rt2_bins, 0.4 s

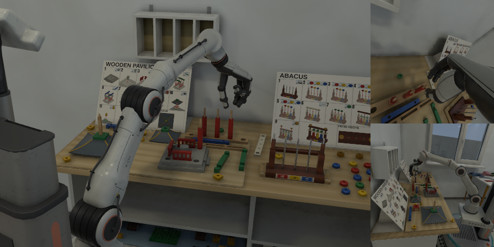R 806 -65 180, -1 0 -100, 86 -50 -1, 31, tips 21 40 177, 34 93 178, 9 93 178, -14 57 94, -30 56 85. Base. Camera -636 -694 751, 79 46 -39, 51 -86 1

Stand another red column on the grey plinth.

0 129 128 122 128 128 127 196 128 128 128 128 128 128 128 128 128 128 128 128 128 128 128 128 128 128
